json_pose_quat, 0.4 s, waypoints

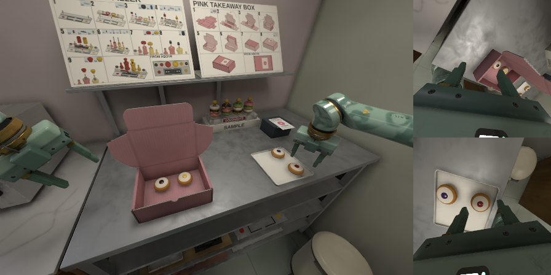R 445 -498 77, 8 -12 -99, -88 -47 -1, 66. L 516 203 181, 18 -32 -93, 44 -82 37, 70. Base. Head -18 35. Camera 197 -28 442, 78 -25 -57, -31 -95 0
{"right": {"position": [0.445, -0.498, 0.077], "rotation": [0.031, 0.854, -0.516, 0.064], "gripper": 0.066}, "left": {"position": [0.516, 0.203, 0.181], "rotation": [0.181, 0.952, 0.243, 0.050], "gripper": 0.070}, "base": [0.000, 0.000, 0.000], "head": [-0.315, 0.612]}

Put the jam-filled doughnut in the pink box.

{"right": {"position": [0.450, -0.495, 0.029], "rotation": [0.032, 0.854, -0.516, 0.064]}}
